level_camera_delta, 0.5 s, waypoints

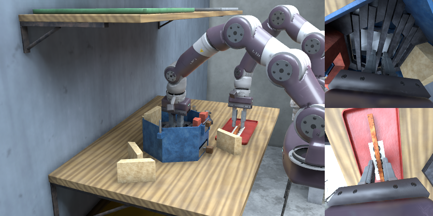R 322 480 1327, -9 98 -19, -91 0 42, 26. L 49 424 1143, 2 98 22, -91 -8 41, 19. Base. Camera 513, 0 29 96, 100 1 0

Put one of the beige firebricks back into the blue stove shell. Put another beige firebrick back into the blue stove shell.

R496469478521474502500 L489453490510485499500
